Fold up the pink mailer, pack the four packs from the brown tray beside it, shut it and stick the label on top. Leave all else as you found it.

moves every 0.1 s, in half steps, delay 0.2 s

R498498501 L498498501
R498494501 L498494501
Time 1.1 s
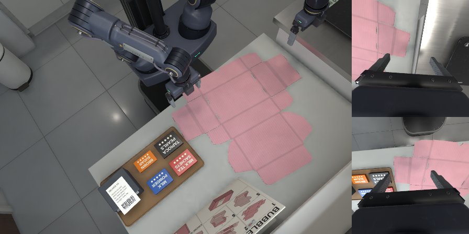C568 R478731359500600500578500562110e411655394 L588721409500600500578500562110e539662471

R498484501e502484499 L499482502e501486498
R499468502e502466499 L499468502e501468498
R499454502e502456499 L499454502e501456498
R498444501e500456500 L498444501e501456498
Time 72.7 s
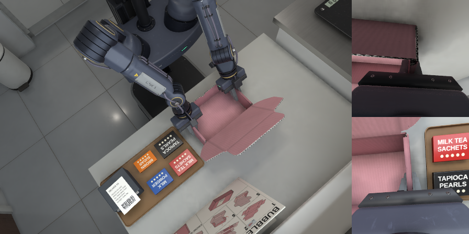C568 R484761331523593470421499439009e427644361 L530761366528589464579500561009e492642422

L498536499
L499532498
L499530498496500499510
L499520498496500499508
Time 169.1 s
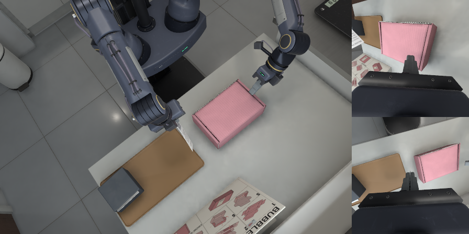C568 R473714329520595523588472539000e426632381 L539733358453584473565554554000e559673452

R590506541548550478500
R591506537550550477500
R590504534550548479500e526522476
R591504532552548478500e528522477
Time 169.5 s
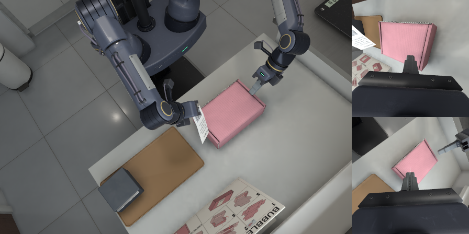C568 R492715337545580539588453494000e429635377 L539733358453584472565554554000e559673452

R591504532552548478500
R587506529548546478500
R576504526543540481500
R558502517533532487500
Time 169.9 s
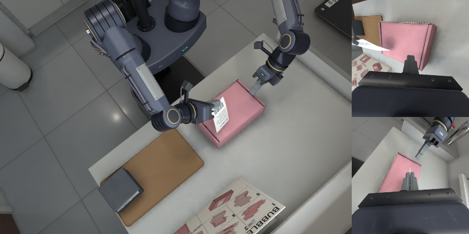C568 R510716344570556544571452448000e434638373 L539733358453584472565554554000e559673452

R531500509517518490500
hold
hold
R498500501500500500500
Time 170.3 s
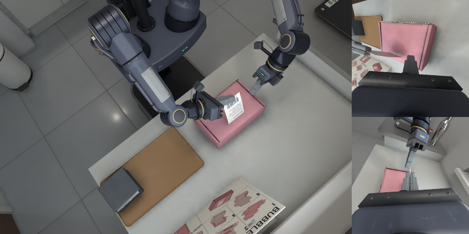C568 R521717347582541540556459428000e436641371 L539733358453584472565554554000e559673452

hold
hold
R496518505502500501500 L484508485
R495538509503500503500 L467516470500502500500
R491550510 L455522460
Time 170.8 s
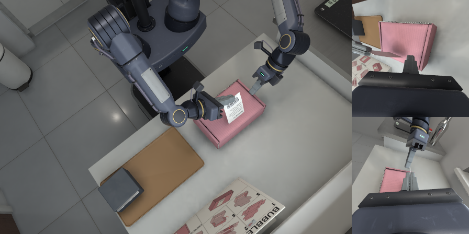C568 R521717347582541539555459428000e436641370 L539733358453584473565554554000e559673452

R488548513503500503500 L457520461
R484550520503498503500e518518489 L457522461
R480550526503498503500e517518490 L459520461
R481546524 L466516467
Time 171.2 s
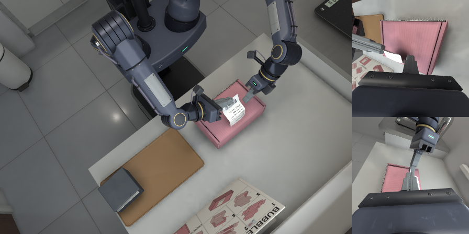C568 R519726349581542540556462427000e438644368 L532737351453584473565554553000e557675445

R482540520 L472514475
R490522514 L483514487
R496508507 L493516496
L499516502
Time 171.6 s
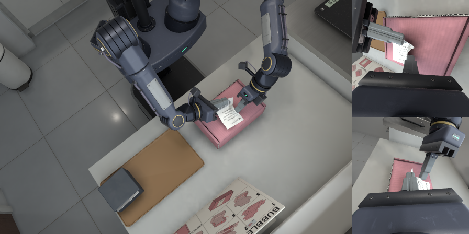C568 R516735353580542542557464427000e440647366 L525741344453584473565554553000e554678437

L499514502
L499508502
hold
hold
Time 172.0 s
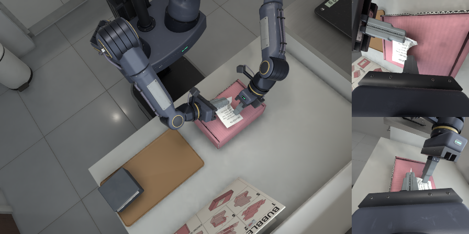C568 R516737354580542542557464427000e441648365 L524744343453584473565554553000e554679436

hold
hold
R500498500
hold
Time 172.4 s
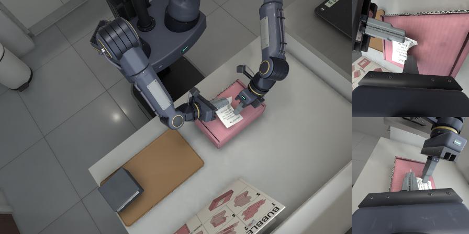C568 R516737354580542542557464427000e441648365 L524744343453584473565554553000e554679437

hold
L503492505e504506501
L508480509
R498498499 L509464511500502500500
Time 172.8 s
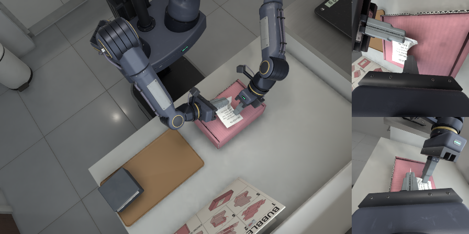C568 R516737354580542542557464427000e441648365 L524744343453584473565554553000e554679437

L505456510
L503470505
L499488502
hold
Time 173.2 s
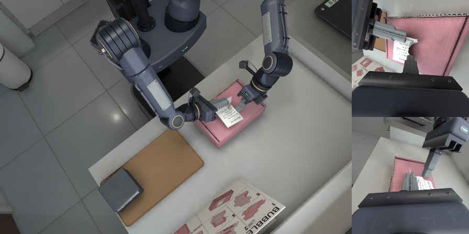C568 R516736353580542542557464427000e441648365 L526738345453584473566554553000e555677439

hold
hold
hold
L499498502
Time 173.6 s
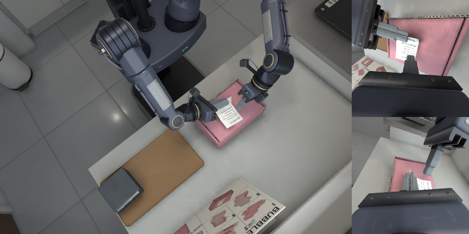C568 R516736353580542542557464427000e441648365 L526737345452584473566554553000e554677439

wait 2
R492500498 L480500484
R485500494500502500500 L461502468
R482500491 L463512471
R484498491 L483522487500498500500
R491498495 L496528499
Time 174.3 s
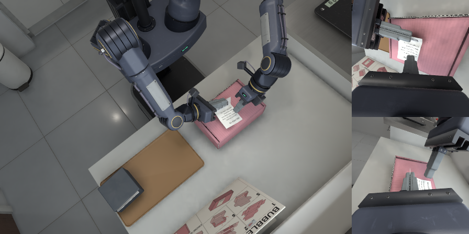C568 R514737353581542541557464426000e440648365 L523737342452584474566554552000e553677435

L499526502
R498500501 L499520502
R498500501500500500526 L499516502
L498510501
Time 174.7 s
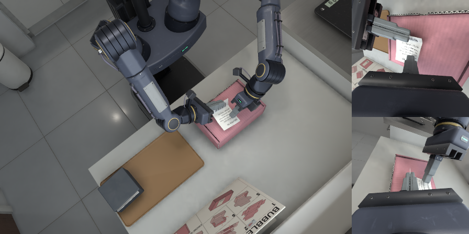C568 R512737351581542541557464426000e439647364 L521742340452584473565554553000e552679433

hold
hold
hold
hold
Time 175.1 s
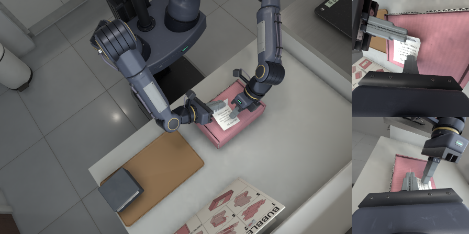C568 R512737351581542541557464426000e439647364 L521744340452584473565554553000e553680433

hold
hold
hold
R497496503502500501500
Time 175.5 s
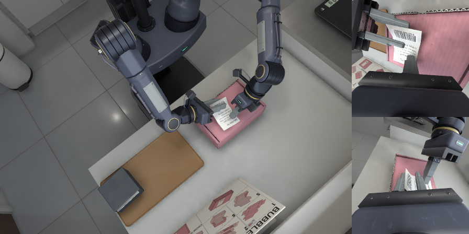C568 R512737351581542541557464426026e439648364 L521744340452584473565554553000e553680433

R496490507503500503500
R493478510505500504500
R490468512507500506500
R488460513510500507500
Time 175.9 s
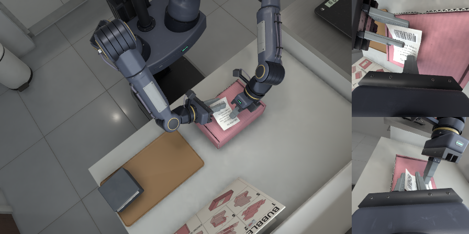C568 R512736352580543542557465426026e439647364 L521744340452584473565554553000e553680433

R490462514514500510500
R493470509512500510500
R496478505509498507500
R497490503505500504500
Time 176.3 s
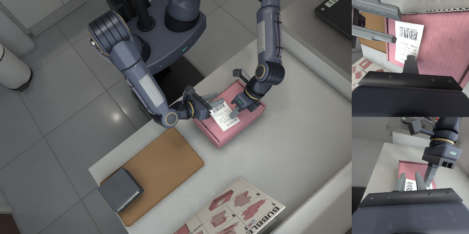C568 R510729354578544544558473423026e435643368 L521744340452584473565554553000e552680433

hold
hold
R498498499
hold
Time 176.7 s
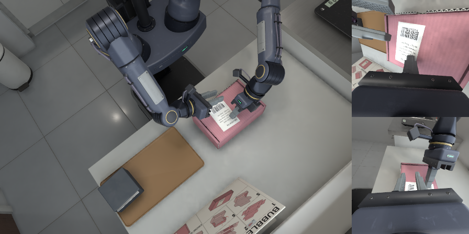C568 R510727355577544546559479422026e435641369 L521744340452584473565554553000e552680433

hold
R503514488490502528474e525494528
R507528475480504555500e547488555
R511534468474506569500e565494569
R509538463474508569500e578512562
R512552460477508558500e588536542
